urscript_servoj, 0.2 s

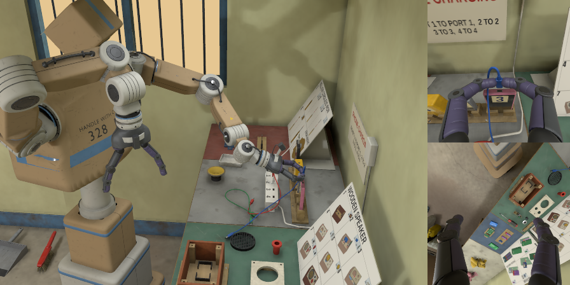R joints 145 31 -115 107 -84 45 108, 342 -260 1251, 0 0 -100, 64 77 0, 126, tips 0 -74 146, 0 74 147. L joints 73 27 -119 64 4 -51 -150, 670 326 981, 90 24 -36, 26 -97 0, 7, tips 0 13 130, 0 -11 130. Torso joints 613. Base. Camera 858 -1057 1854, -32 82 -48, 93 36 -1
servoj([2.5280, 0.5490, -2.0126, 1.8700, -1.4624, 0.7779, 1.8781]) # right
rq_move(0) # right
set_thumb([0.000, -0.074, 0.146]) # right
set_index([0.000, 0.074, 0.147]) # right
servoj([1.2762, 0.4637, -2.0707, 1.1210, 0.0626, -0.8903, -2.6235]) # left
rq_move(241) # left
set_thumb([0.000, 0.013, 0.130]) # left
set_index([0.000, -0.011, 0.130]) # left
set_torso([0.613])
set_base([0.000, 0.000, 0.0000])

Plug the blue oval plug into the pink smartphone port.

servoj([2.5274, 0.5485, -2.0130, 1.8691, -1.4623, 0.7782, 1.8776]) # right
servoj([1.2721, 0.4528, -2.0712, 1.0989, 0.0645, -0.8764, -2.6223]) # left
rq_move(255) # left
set_thumb([0.000, 0.001, 0.122]) # left
set_index([0.000, 0.008, 0.118]) # left
set_base([0.000, 0.000, -0.0004])
